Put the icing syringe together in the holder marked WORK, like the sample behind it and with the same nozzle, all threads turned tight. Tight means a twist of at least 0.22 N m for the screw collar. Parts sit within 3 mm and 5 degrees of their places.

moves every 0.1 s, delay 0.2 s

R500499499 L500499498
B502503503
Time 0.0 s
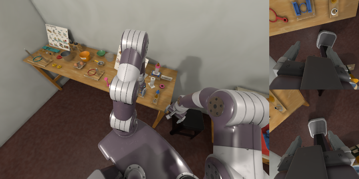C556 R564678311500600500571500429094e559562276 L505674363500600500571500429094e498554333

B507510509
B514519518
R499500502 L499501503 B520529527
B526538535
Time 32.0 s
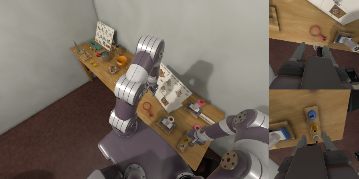C556 R603714279500600500571500429056e596588272 L527677361500600500570500429062e511559333

hold
R500500499
hold
hold
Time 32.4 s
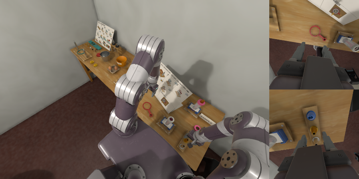C556 R603718279500600500571500429056e597592271 L527677361500600500570500429062e511558332

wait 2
R499500500
hold
R499499500
hold
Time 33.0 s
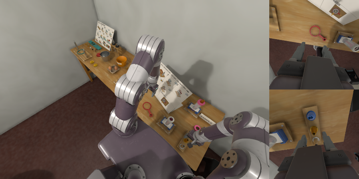C556 R603718279500600500571500429056e597592272 L527677361500600500570500429062e511558333

hold
R500504499
R501509500
R501515500e505515505
R500519500e507519508
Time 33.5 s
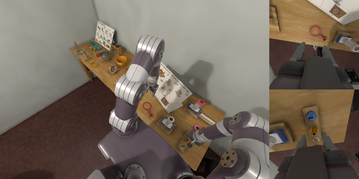C556 R603719279500600500571500429056e597593272 L527677361500600500570500429062e512558333

R500520499e507520508
R500517499e505518505
R499513499e503513503
R499507499
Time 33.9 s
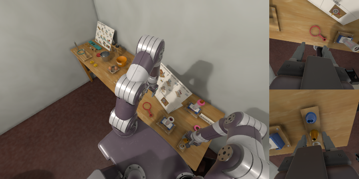C556 R603728279500600500571500429056e599601274 L527678361500600500570500429062e512559333

R499502499
R500500499
hold
R500499500500500500460
R500499500500500500460
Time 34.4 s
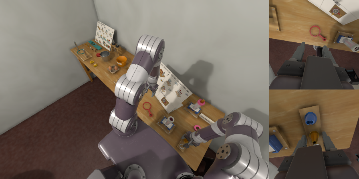C556 R603730279500600500571500429056e600604275 L527677361500600500570500429062e511558332

R499499499500500500460
R499500499500500500474
hold
hold
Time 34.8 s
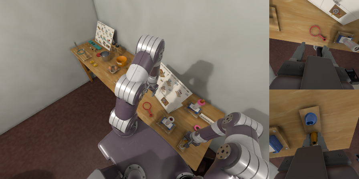C556 R603730279500600500571500429026e600604275 L527677361500600500570500429062e511558332

R500494499
R499486500
R497475502
R493465505e487467497
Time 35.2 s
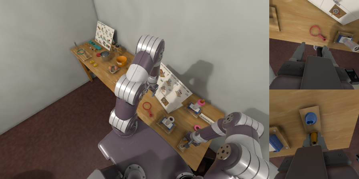C556 R603728279500600500571500429026e600603275 L527677361500600500570500429062e511558332

R488459511e478462497
R482456517e472462498
R477459521e468465500
R475463523
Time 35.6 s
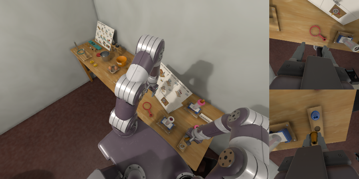C556 R600714283500600500571500429026e594590274 L527677361500600500570500429062e511558332

R477469522
R480475520
R483481516
R486484513
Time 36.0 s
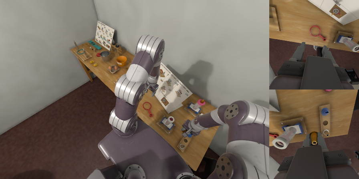C556 R590699292501600500571500429026e582577274 L528677361500600500570500429062e512558332

R484483515
R480480518
R476477523
R474476525500500500500
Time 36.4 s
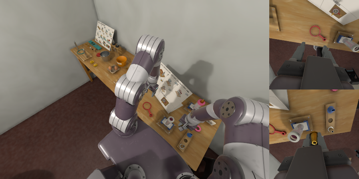C556 R583692299500600500571500429026e574571275 L527677361500600500570500429062e511558332

R476478524
R479484519
R485494514
R490502509
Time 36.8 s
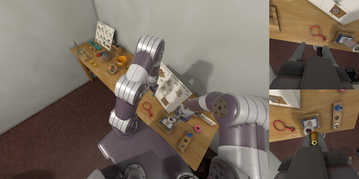C556 R573682309501600500571499429026e566566275 L528677361500600500570500429062e512558332

R495507503
R498507500
R500504498
hold
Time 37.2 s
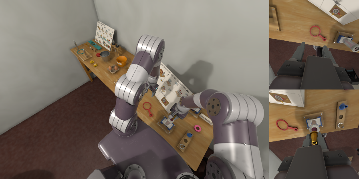C556 R569684313500600500571500429026e563567277 L528677361500600500570500429062e512558332

hold
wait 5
R500501499
R501503499
R501504498
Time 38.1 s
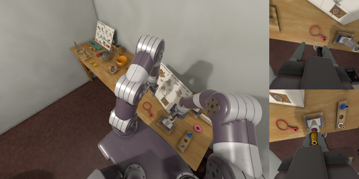C556 R569684313500600500571500429026e563568278 L527677361500600500570500429062e512558332

R501505498
R500505499
R500505499
R500504499
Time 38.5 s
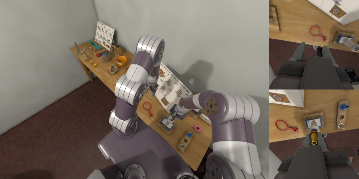C556 R570686313500600500571500429026e563569279 L527677361500600500570500429062e512558332

R500505498
R500505498
R500505498
R500505498
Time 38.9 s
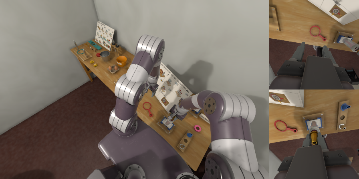C556 R570689313500600500571500429026e563571280 L527677361500600500570500429062e512558332

R500505499
R500504499
R500504499
R500505499
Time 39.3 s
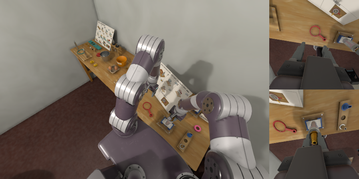C556 R570691313500600500571500429026e564573281 L527677361500600500570500429062e512558332

R500505499
R500505498
R500504498
R500503498
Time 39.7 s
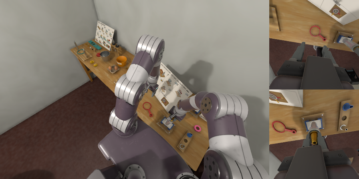C556 R570694313500600500571500429026e564575282 L527677361500600500570500429062e512558332

R500499499
hold
hold
hold
